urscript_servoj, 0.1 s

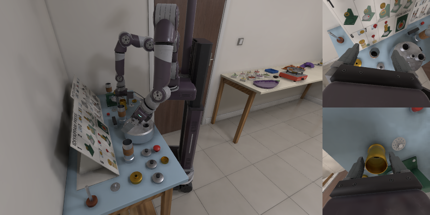R joints -16 62 3 107 3 8 97, 411 -85 60, -1 0 -100, 99 12 -1, 72. L joints 82 21 22 125 76 42 15, 244 446 253, 65 -10 -76, -20 -98 -4, 94. Torso joints 777. Base. Camera 104 1021 690, -1 -86 -52, -100 0 2
servoj([-0.2823, 1.0888, 0.0534, 1.8749, 0.0445, 0.1341, 1.6848]) # right
rq_move(61) # right
servoj([1.4305, 0.3710, 0.3783, 2.1818, 1.3186, 0.7414, 0.2565]) # left
rq_move(0) # left
set_torso([0.777])
set_base([0.000, 0.000, 0.0000])

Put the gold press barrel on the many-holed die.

servoj([-0.2825, 1.0919, 0.0525, 1.8716, 0.0381, 0.1365, 1.6913]) # right
rq_move(153) # right
set_base([0.000, 0.000, -0.0003])
